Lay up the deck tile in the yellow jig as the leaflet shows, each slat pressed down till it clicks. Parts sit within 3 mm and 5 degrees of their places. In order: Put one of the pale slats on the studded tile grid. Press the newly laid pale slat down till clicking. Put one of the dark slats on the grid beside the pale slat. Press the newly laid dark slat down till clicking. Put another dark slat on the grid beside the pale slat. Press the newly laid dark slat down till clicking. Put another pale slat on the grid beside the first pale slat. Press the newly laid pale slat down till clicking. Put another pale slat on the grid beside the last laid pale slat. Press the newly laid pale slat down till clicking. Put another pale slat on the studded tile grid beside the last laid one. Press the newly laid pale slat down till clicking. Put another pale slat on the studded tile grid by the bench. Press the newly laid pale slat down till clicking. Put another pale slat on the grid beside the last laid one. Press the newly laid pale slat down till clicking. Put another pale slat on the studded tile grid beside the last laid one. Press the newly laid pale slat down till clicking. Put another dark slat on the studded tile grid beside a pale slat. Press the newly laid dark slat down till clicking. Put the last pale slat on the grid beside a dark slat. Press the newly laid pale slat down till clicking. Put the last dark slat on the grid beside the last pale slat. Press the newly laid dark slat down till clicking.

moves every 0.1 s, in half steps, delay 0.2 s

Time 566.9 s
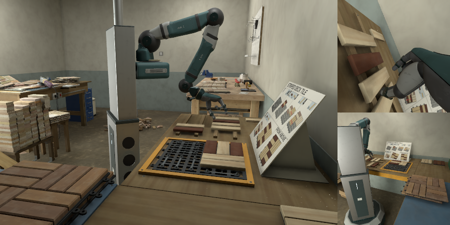C512 R565569572541585468590468530036t515512625i515582626m506543574e553450576

R512516590481460493500
R510512567487472494500
R506510544492482497500
R501506522
hold
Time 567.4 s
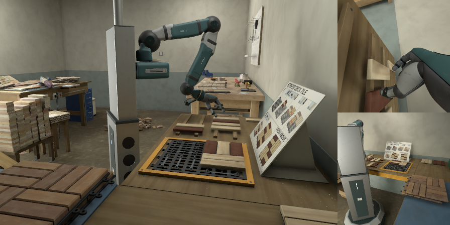C512 R569572595556577470571474565036t515512625i515582626m506544574e552454595

hold
hold
R502514501
R502526501
R500526507500498500500
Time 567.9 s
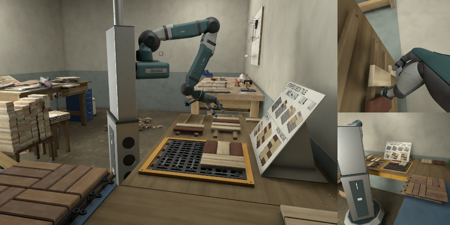C512 R570574596556577471570474567036t515512625i515582626m506543574e553456596

R499518516500496500500
R498510527500492500500
R498502534500490500500
R501500536500490500500
R504500535500490500500
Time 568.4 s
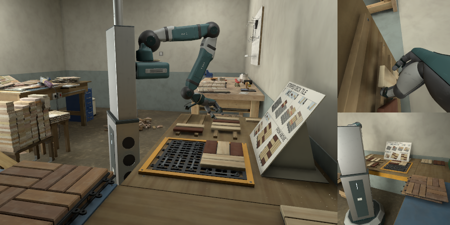C512 R570578602558577474566474570036t515512625i515582626m506543574e553460600

R505496529500492500500
R503492521
R506484506496498502500
R514478492491500506500
R533484478483500513500
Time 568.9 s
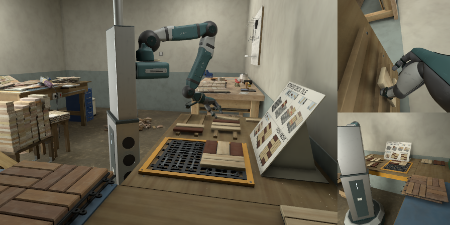C512 R571577608559577476562476575036t515512625i515582626m506543574e551456604

R545496469477500519500
R543500468478498520500
R533500473483498516500
R518500485490498508500
R506500494
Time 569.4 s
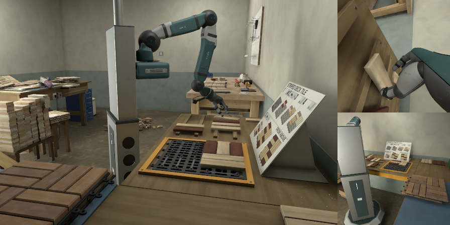C512 R580575600548580463563498578036t515512625i515582626m506543574e548444597

R501500498499500502500
hold
hold
R499508502498496496500
R498518503495492492500
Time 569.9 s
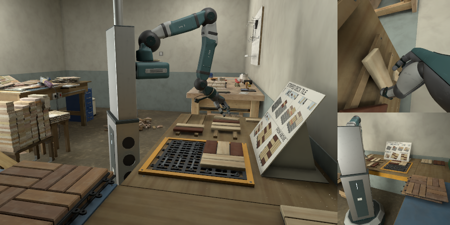C512 R581575600547580462563500578036t515512625i515582626m506543574e548443597

R498524503495494492500
R499524502
R497514501
hold
R500500500
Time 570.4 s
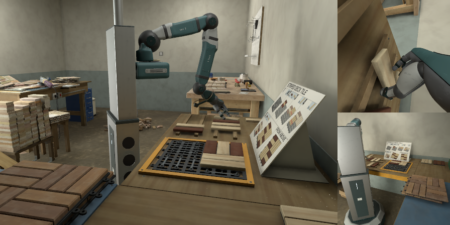C512 R581580600552576462560500580036t515512625i515582626m506543574e551450598

Rt500506500i500495500
hold
Ri500495500
Rt500504500i500494500
Rt500504500i500494500
Rt500501500i500498500
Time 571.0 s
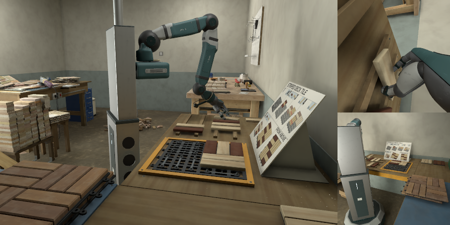C512 R581580600552576462560500580028t515517625i515576626m506543574e551450598

Rt500506499i500494499m500500499
Rt500511498i501490498m500500497
Rt500514497i501487497
Rt501513498m500500497
Rt501515497i502486497m500500497
Rm500500497
Rm500500497
R500496500
R499478494502502501500t501514498m500500497
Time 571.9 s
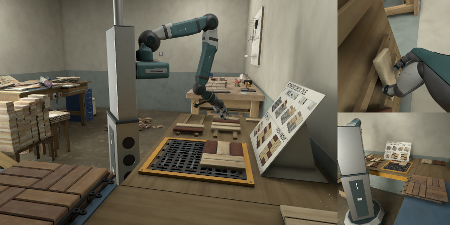C512 R581580600552576462560500580025t515518624i516574625m506544569e551450598

R495458481503508502500
R487458449510522506500
R479464416516536508500i501486497m500501497
R476468391521548508500
R473470377523554509500
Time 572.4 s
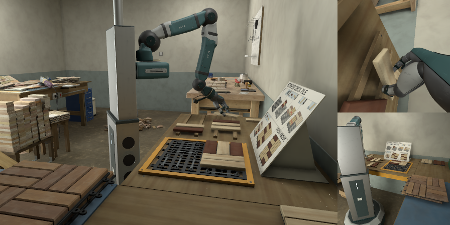C512 R578573593545580460569497572025t515518624i516574625m506544565e548440590

R470472373523558509500
R470476373524558508500
R472480374523558505500
R471482376521560504500
R469482375522560502500
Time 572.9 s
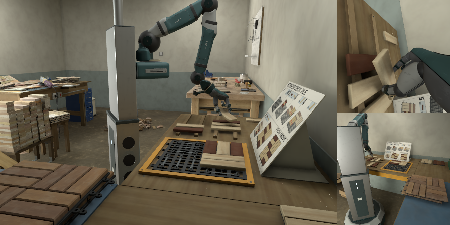C512 R569565561518591463596492527026t515518624i516574625m506545563e542430565

R468484372522560499500
R467486371522560499500
R467486371522560499500
R465488370521558497500
R463488366520558494500
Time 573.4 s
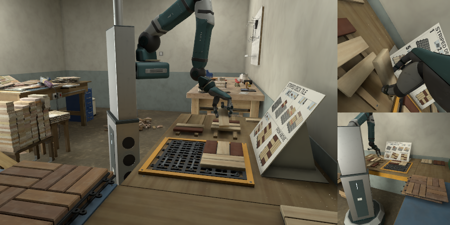C512 R560562529502598480595492470026t515518624i516574625m506545563e528423544

R459490364520560494500
R459490362521560492500
R459490362520558491500
R456492362518556490500
R454494361518554490500
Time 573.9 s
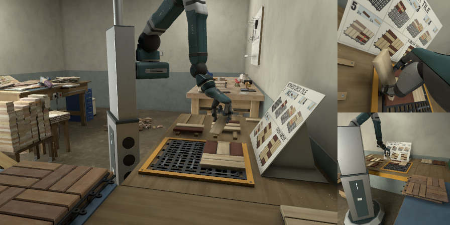C512 R550559496503600500564499423026t515518624i516574625m506545563e513421529

R454494361516552489500
R454496361516552489500
R455498364516550489500
R455502364515548488500
R456504367513548487500
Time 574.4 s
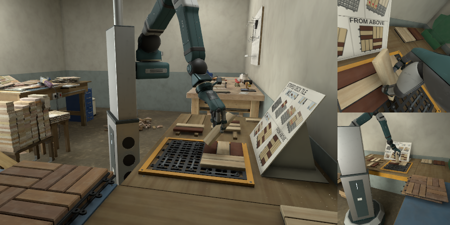C512 R540557460517598513519510402026t515518624i516574625m506545563e502427516

R459506380512542488500
R464508398508534491500
R474510425507526493500
R482512449503516495500
R488508474499508497500
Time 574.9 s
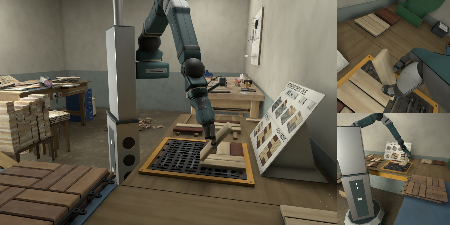C512 R530559429532593515483522404026t515518624i516574625m506545563e495441506

R494502491
R498500499500500500500
hold
hold
R501512503498502499500
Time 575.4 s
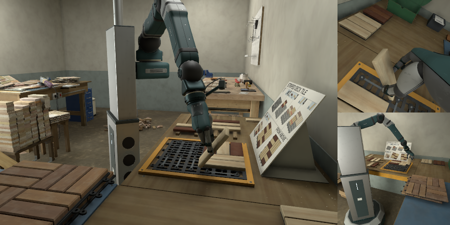C512 R528560424535593515478523405026t515518624i516574625m506545563e495443504

R502526504
R512530500499502497500
R520526498499502497500
R526528500499502497500
R528530501498500496500
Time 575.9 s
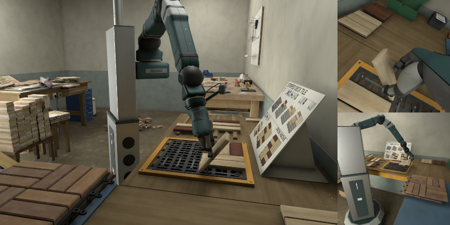C512 R530566424536592514477523406026t515518624i516574625m506545563e496448503

R524536503499500497500
R517536506499500497500
R510530506
R506524506
R502514504
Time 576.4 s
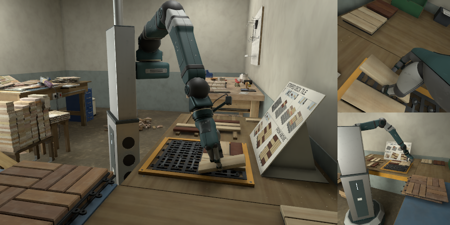C512 R536575425538591513477523405026t515518624i516574625m506545563e499456502

hold
hold
R500498500
hold
hold
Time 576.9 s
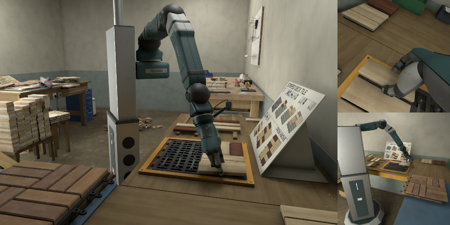C512 R537577425539591513477523405026t515518624i516574625m506545563e500457502

R500500500499504497500
hold
R502504501t503515498i501487498
R502508501
hold
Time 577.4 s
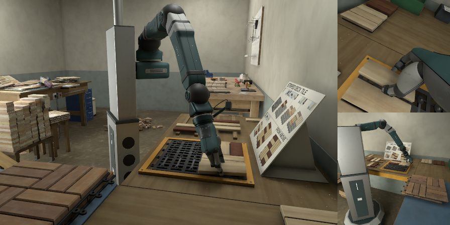C512 R537577425540591512476523406026t515518625i516574625m506545563e500457502

hold
Rt500514497i501485497
hold
hold
R500498500
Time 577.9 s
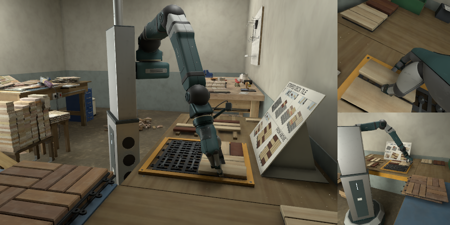C512 R537578425540591512476523406026t516519625i515574625m506545563e500458501

R500496500
R501496503499498502500
R501498503501494503500
R502502501
R502504501500498500500
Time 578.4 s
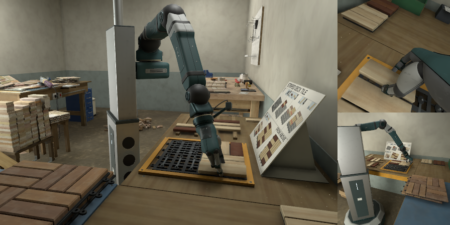C512 R537578426539591513478523405026t516519624i514574625m506545563e500458502

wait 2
R500500500500500500500
hold
Rt500511498i502489498
R499500502t500504500i501496500
Rt500499500i500501500
Rt500497500i499503500
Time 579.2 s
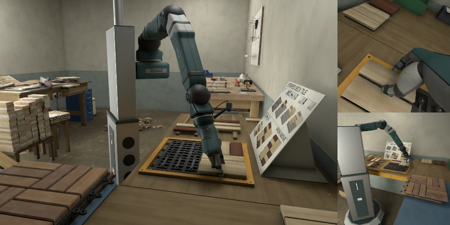C512 R537578426538592513478522405026t516518624i515574625m506545563e500458502

Rt500496500i499504500
Ri500503500
Rt500499500m500499505
Rm500498507
Rt500498500i501502500m500499509
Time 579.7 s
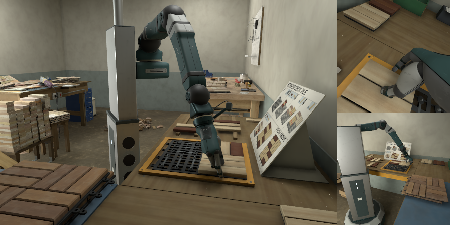C512 R537578426538592513478522405032t516514625i514579626m506544564e500458502

hold
Rt499498500m500501504
hold
R500496500m500500502
R500484500498500499500
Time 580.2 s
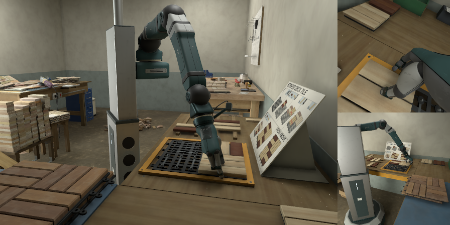C512 R537578426538592513478522405034t515512625i515581626m506544573e500458502

R500472500497500498500
R499480502489500495500
R498492503482502491500t500506500i500494500
R499500506476502490500t500512500i500488500
R499502506474502489500t500512500i500488500
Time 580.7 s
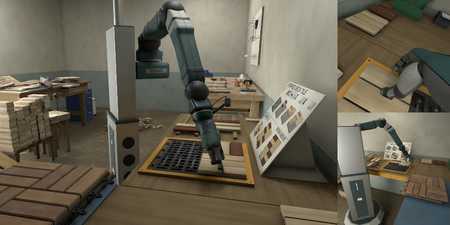C512 R537574426541591505478515404033t515513625i515580626m506543574e500453503

R500502507479502489500t500511500i500489500
R500502504485502493500t500504500i500494500
R501502503492500497500t500504500i500496500
R502502501497500498500t500501499i500497499
Rt501506498i501493498m500500499
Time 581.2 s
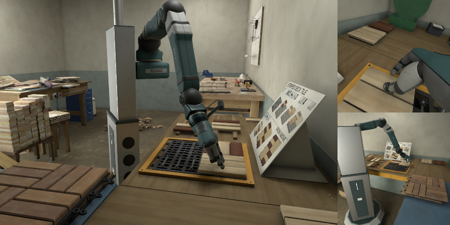C512 R537574426548587489478500402013t515526625i515566626m506543574e500454502

Rt500502499i500497499m499500500
Rt500506499i500494499m500500498
R500502500t500509498i501492498m500500497
R500504500t501510497i502490497
R499506502t500496501i499506501m500500502
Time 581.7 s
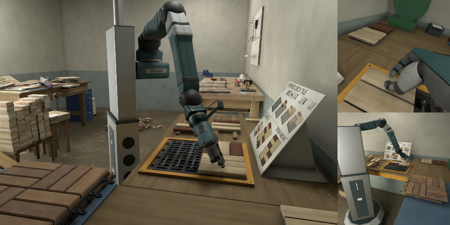C512 R537574426548587489478500403003t515533623i516558624m506543573e500454502

R500506500m500500502
R500506500t499492503m500500502
R500506500m500500501
R500506500
R500508500
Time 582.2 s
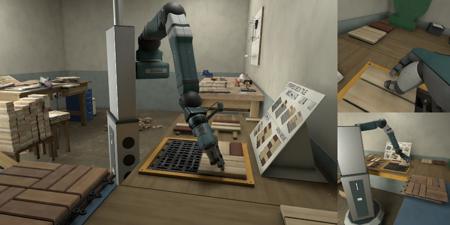C512 R537576427548587489478500403009t515529624i515563625m506543574e500456502

R500514500
R500518500
R500524500
R500526500
R500526500
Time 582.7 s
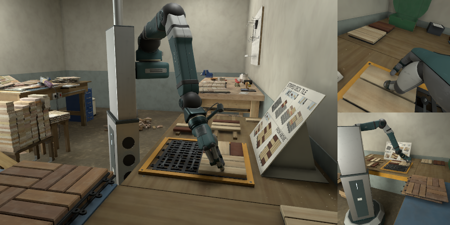C512 R537577427549587489478500403008t516530624i515563625m506543574e500457502

Rt498495501i500505501
R499516497t498494501i500506501
R499506497t498493501i500507501
R499494497t498492501
R497484501t499492500i500504500
R497484501t500496500i500499500
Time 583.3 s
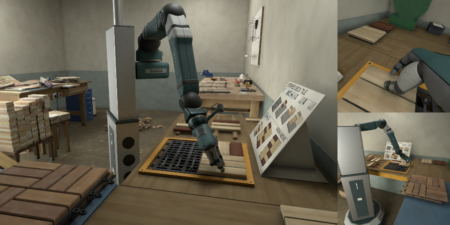C512 R537576426548587489478500403013t515528624i515569626m506543574e500456502

Rt501501500
Rt501503500
hold
R500498504t500496500i499505500
R504496524498498499500t500488500i499512500
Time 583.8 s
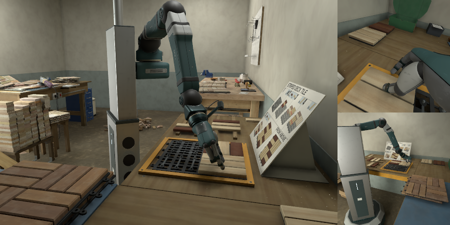C512 R537574426548587489478500403017t515524625i516569626m506543574e500454502

R508494547497496498500
R512490571496492500500
R517488590494490499500
R518488608493488496500
R523490618493488496500
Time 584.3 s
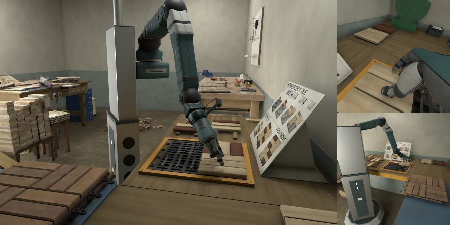C512 R539572438549586488482497402034t515513625i515581626m506543574e503448506

R525492623493486496500
R525494623493484496500
R526498625493482496500
R526498625493480493500
R525500626493480493500
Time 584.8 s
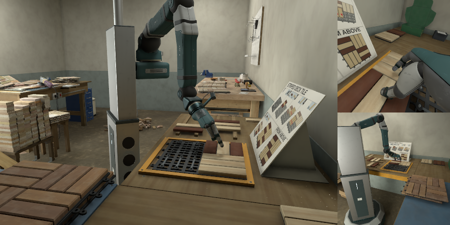C512 R544570470554584489495490401034t515512625i515581626m506543574e512443512

R525500626494478494500
R527502627494476494500
R528502626495474492500
R525504626495472492500
R525506626494470491500
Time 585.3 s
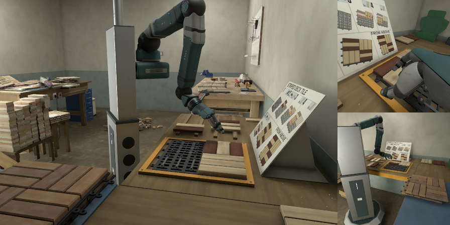C512 R551569504559580495514483402034t515512625i515581626m506543574e527448521

R526508625495468490500
R524510621496468491500
R520512609497470493500
R519514591499474494500
R516512569499480494500
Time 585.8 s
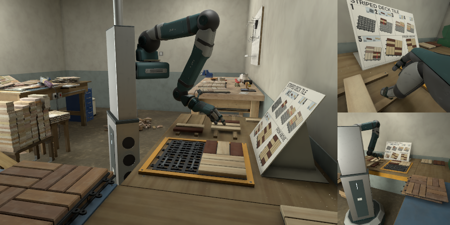C512 R557571536564576508539476411034t515512625i515581626m506543574e543461537

R510510549500486496500
R505506526501492498500
hold
R501500503
hold
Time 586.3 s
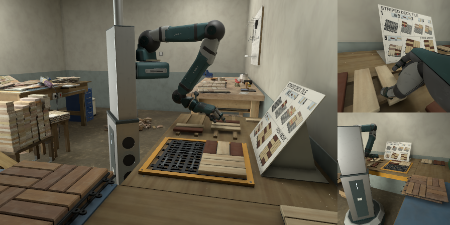C512 R560573550565574516550474417034t515512625i515581626m506543574e549466546

R500502500
R502516501
R503528499
R498526492500502500500
R492516483500506500500
R485508474500508500500
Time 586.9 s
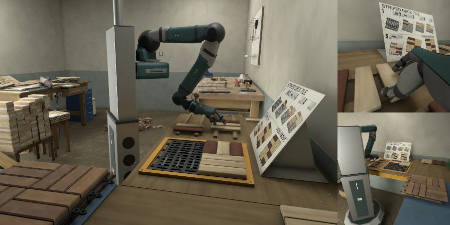C512 R560577550565574517550474417034t515512625i515581626m506543574e549470545

R482502468500512500500
R484500464500512500500
R487500464500512500500
R492500464500510500500
R493500465500510500500
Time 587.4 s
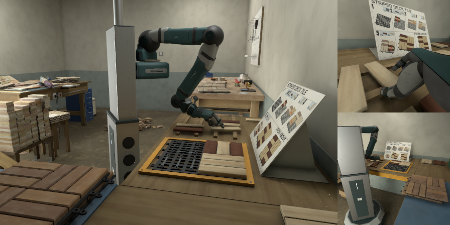C512 R556578542567574510542474413035t515512625i515581626m506543574e545472538

R496500469500508500500
R497496475500506500500
R503484488502504501500
R512476503508500503500
R534482514519498507500
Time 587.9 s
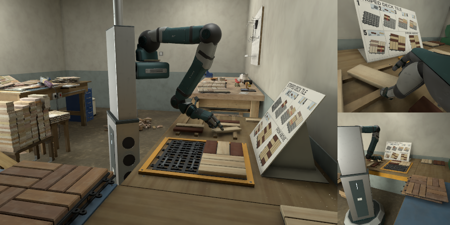C512 R555578534567574505535475410035t515512625i515581626m506543574e542469533

R552496518528498512500
R552502518528500512500
R542500516521500511500
R523498509512500507500
hold
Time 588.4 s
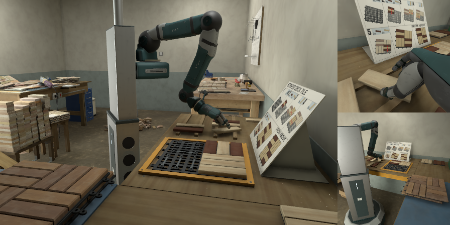C512 R566575538561576521537496407035t515512625i515581626m506543574e544453541

R502500501
R502500501500500500500
R500502500
R497510498502504497500
R495520497503506492500
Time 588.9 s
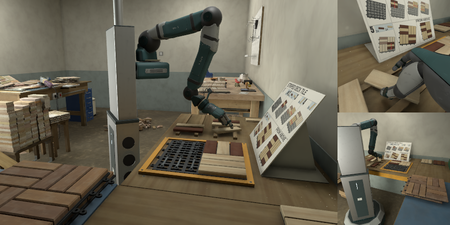C512 R567575539560577524537500407035t515512625i515581626m506543574e544452542

R497524498501504494500
R497524501
R498514499501502498500
hold
R500500500500500500500
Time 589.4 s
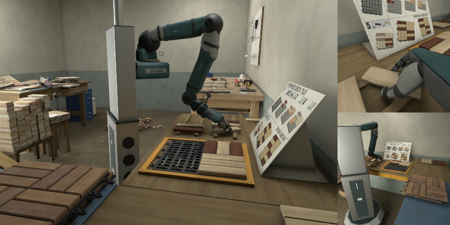C512 R567581539564574523534500406035t515512625i515581626m506543574e545460540

Rt500506500i500495500
hold
Rt500506500i500494500
Rt500504500i500493500
Rt500499500i500493500
Rt500504499i501494499
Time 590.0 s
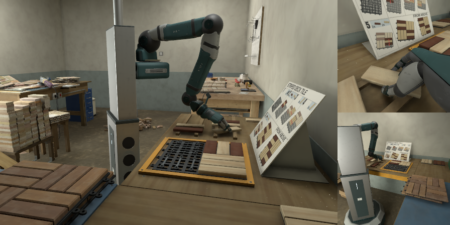C512 R567581539564574523534500406027t515517625i515576626m506543574e545460540

Rt501510498i502490498m500500497
Rt501516497i502488497
Rm500500497
Rt501515498i501486497m500500497
Rm500500497
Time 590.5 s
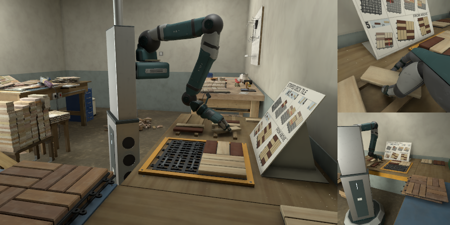C512 R567581539564574523534500406025t515518624i515574626m506543571e545460540

Rm500500497
hold
R498496499m500500497
R495478497
R489460491499504502500
R467456470501510503500m500500497
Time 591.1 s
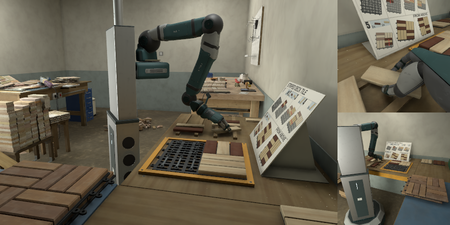C512 R567580539564574523534500406025t515518624i515574625m506543567e544458540

R441464447500518504500
R421474430499524506500
R410482421497530508500m500501499
R405486418497532508500
R404492415499532509500
